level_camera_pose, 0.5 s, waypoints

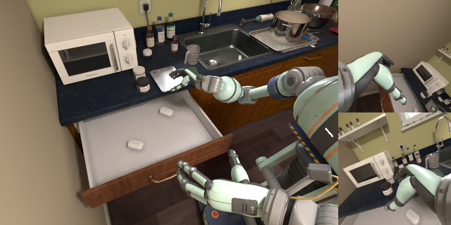R 20 609 779, -86 51 5, -5 -18 98, 78, tips 15 0 125, 21 93 126, 4 93 125, -12 94 122. L 84 383 219, -22 40 89, 97 -2 25, 96, tips 15 12 123, 21 -106 124, 4 -106 125, -13 -107 122. Camera 920, 0 73 69, 100 0 0
R505652445414551505495482598078t500500500i500500500m500500500r500500500 L521596305478540589597498525096t500500500i500500500m500500500r500500500

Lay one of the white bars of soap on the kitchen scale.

R507696446444578527534492594078r500499500
